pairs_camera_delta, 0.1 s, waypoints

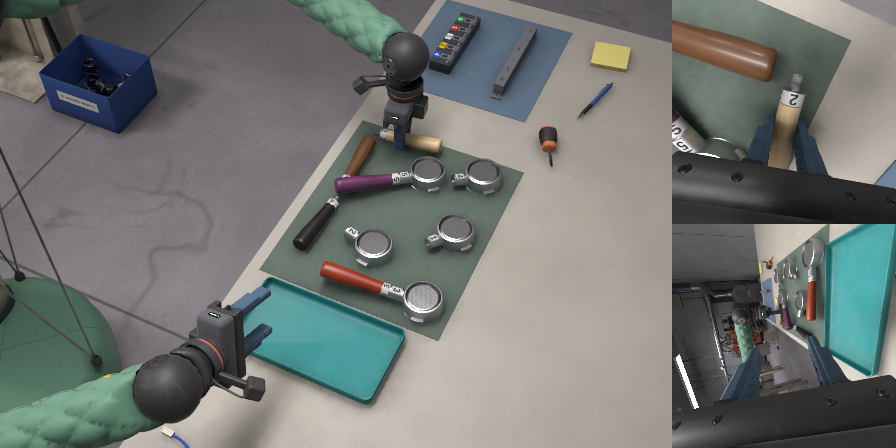R -109 131 1320, 52 -40 76, 0 89 46, 54. L 133 -172 1800, 3 64 76, 36 -72 59, 25. Camera 1291, -3 -64 -77

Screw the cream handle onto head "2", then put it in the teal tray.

R: position x=+0 y=-1 z=+0 rotation rx=+0.0 ry=+0.4 rz=+0.4 | L: position x=-3 y=-56 z=-69 rotation rx=+0.0 ry=+0.3 rz=-0.3 grip=-24
